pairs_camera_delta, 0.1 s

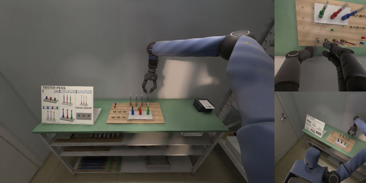R 99 -5 889, -10 89 45, -100 -8 -6, 14, tips 0 -19 177, 15 17 178, -15 17 178. Head -13 32. Camera 1500, 0 -85 -53

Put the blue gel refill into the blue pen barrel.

position x=+1 y=+4 z=+2 grip=-1 thumb thumb_x=+0 thumb_y=+0 thumb_z=+0 index index_x=+0 index_y=+1 index_z=+0 middle middle_x=+0 middle_y=+1 middle_z=+0
